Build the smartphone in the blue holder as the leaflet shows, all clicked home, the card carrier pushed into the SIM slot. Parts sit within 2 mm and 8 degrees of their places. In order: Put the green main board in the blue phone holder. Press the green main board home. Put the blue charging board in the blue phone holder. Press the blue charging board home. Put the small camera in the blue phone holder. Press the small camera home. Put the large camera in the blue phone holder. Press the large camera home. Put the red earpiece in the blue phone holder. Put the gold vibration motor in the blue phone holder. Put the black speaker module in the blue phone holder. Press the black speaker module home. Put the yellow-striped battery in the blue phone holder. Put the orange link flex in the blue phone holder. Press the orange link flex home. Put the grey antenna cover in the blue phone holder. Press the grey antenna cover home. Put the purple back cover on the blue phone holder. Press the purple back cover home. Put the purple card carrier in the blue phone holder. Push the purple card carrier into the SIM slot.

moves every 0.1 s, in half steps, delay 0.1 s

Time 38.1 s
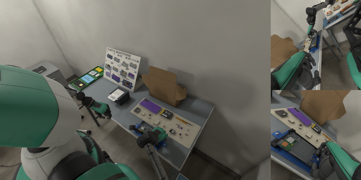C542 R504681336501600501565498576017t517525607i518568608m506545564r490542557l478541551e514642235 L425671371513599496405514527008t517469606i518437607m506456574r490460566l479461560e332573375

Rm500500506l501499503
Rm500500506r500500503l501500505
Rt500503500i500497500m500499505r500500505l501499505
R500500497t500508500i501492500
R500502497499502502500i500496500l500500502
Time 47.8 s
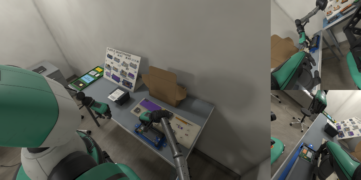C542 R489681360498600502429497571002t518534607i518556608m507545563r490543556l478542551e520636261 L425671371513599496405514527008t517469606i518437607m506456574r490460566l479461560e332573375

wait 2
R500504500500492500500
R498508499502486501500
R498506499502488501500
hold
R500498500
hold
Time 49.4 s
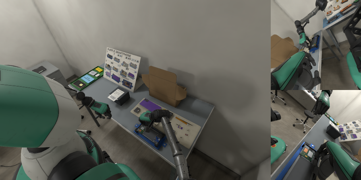C542 R489682360497600502424497565002t518534607i518556608m507545563r490543556l478542551e520636263 L425671371513599496405514527008t517469606i518437607m506456574r490460566l479461560e332573375

Rt500501500i500499500
Rt500499500i500501500
Rt500498500i500502500
Rt500497500i500503500
Rt500498500i499505500m500499505r500498503l500500502
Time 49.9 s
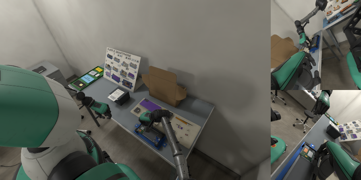C542 R489682360497600502424497565004t518532607i519557608m507545563r490543556l478542551e520636263 L425671371513599496405514527008t517469606i518437607m506456574r490460566l479461560e332573375

Rt500500499m500498507r500498506l501498505
Rt500501500m500499508r500499505l500498503
Rt500501500m500500506r500500503l501498505
Rm500500504r500500502l500499504
Rr500500502l501499504
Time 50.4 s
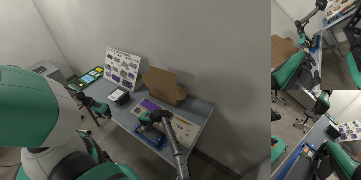C542 R489682360497600502424497565006t518532607i518562608m507543571r490541561l478540555e520636263 L425671371513599496405514527008t517469606i518437607m506456574r490460566l479461560e332573375

Rm500500502r500500502
Rr500500502
R500498500r500500502
R501496498
R501492498r500500502
R500490500
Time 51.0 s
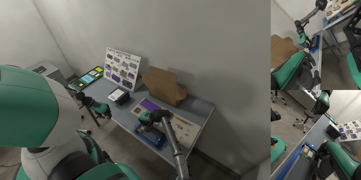C542 R489681360497600502424497565006t518532607i518562608m507543574r490541565l479539559e520636263 L425671371513599496405514527008t517469606i518437607m506456574r490460566l479461560e332573375

R500492500
R500496500
hold
hold
R500500500502500501500t500505500i501494500
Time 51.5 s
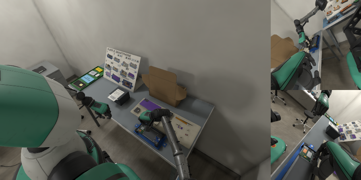C542 R489680360497600502424497565006t518532607i518562608m507543574r490541566l479539559e520636263 L425671371513599496405514527008t517469606i518437607m506456574r490460566l479461560e332573375

R500502500503500503500
R503502500502500504500i501494500
R503502500502500504500i501494499
R502502501503500503500i501495499
R502502501503500503500t500501499i500496499
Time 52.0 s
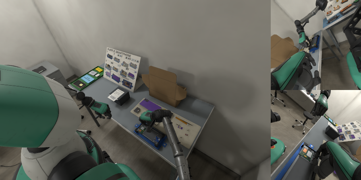C542 R489681360495600504424494565000t518537607i519553608m507543574r490541566l479539559e520636262 L425671371513599496405514527008t517469606i518437607m506456574r490460566l479461560e332573375

R502502501503500503500t500503500
R501502498503500503500t500504500
R501504498t500504500
R500508500502500501500t500500499
R499510502t501502498i501497498m500500498r500500498l500501499
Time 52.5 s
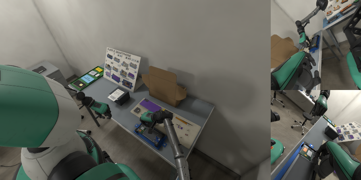C542 R490681360493600506425491565000t517540607i519552608m507543574r490541566l479539559e520637261 L425671371513599496405514527008t517469606i518437607m506456574r490460566l479461560e332573375

R500512500t501506497i501494497m500500497r500500497l500501498
R501516498t502514492i503487492m500500497l500500497
R501518498t503521486i504482486m500500497r500500497l500500497
R498522499t503522486i504481486m500500497r500500497
R498522499m500500497l501501498
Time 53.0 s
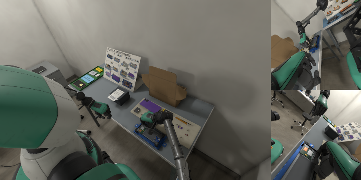C542 R490682360492599507425490565000t518540605i520550606m507543570r491541562l479539556e519638261 L425671371514599496405514527008t517469606i518437607m506456574r490460566l479461560e332573375

Rm500500497r499500497l501501498
Rm500500497l501501498
Rm500500497r500501497l500500498
Rm500500497r500501497l500500498
R498518499t503521486i504482486
R498500499t502514491i502489492m500500501r500500501l500500501
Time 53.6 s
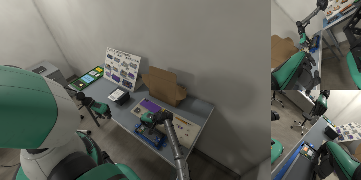C542 R490682360492599507425489565000t518540605i520550606m507543565r490541558l479540552e519638261 L425671371514599496405514527008t517469606i518437607m506456574r490460566l479461560e332573375

R500480503t501501498i500503499m499500505r500499504l500500503
R507462525498504499500t500491502i498513501m499500509r500499508l500499507
R515456547497510497500t500489502i498514502m500500507
R520474565495514496500m500500505
R524492579494516495500r500500502
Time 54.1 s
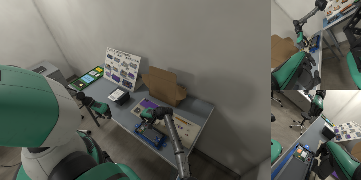C542 R492676365494600505427492568004t518533606i518561607m506543572r490540564l478539558e520636266 L425671371513599496405514527008t517469606i518437607m506456574r490460566l479461560e332573375

R524506579494516495500t500499500
R520514568497514495500
R514528542498510496500e485492535
R507538517
R503536503
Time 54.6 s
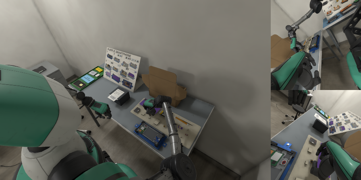C542 R497678383497600501436497577009t518530607i518564608m506543574r490540566l478539559e515632282 L425671371513599496405514527008t517469606i518437607m506456574r490460566l479461560e332573375

R500524500
R500512500
R500506500
hold
hold
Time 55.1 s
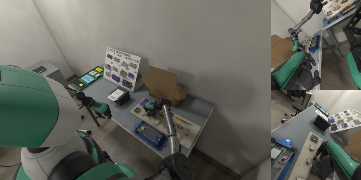C542 R498684383498600501436497577009t518530607i518564608m506543574r490540566l478539559e514633283 L425671371513599496405514527008t517469606i518437607m506456574r490460566l479461560e332573375

hold
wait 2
R500506500500502500500
R500512500
R500514500
R500512500
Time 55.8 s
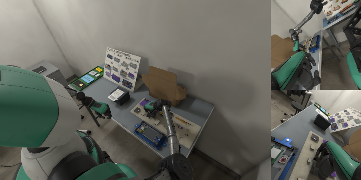C542 R498686383498600502437497577009t518530607i518564608m506543574r490540566l478539559e513634283 L425671371513599496405514527008t517469606i518437607m506456574r490460566l479461560e332573375

hold
hold
hold
Rt500505500i501495500
hold
Ri500495500
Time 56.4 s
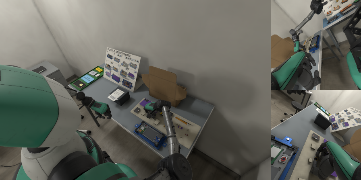C542 R498687383498600502437497577006t518532607i518562608m506543574r490540566l478539559e513634283 L425671371513599496405514527008t517469606i518437607m506456574r490460566l479461560e332573375

Rt500501500
R500500500t500499498i500498498m500500499r500500499
Rt500501497i500496497m500500497r500500497l501500498
Rt500502498
Rt501504499i501496499m500500497r500500497l501500497
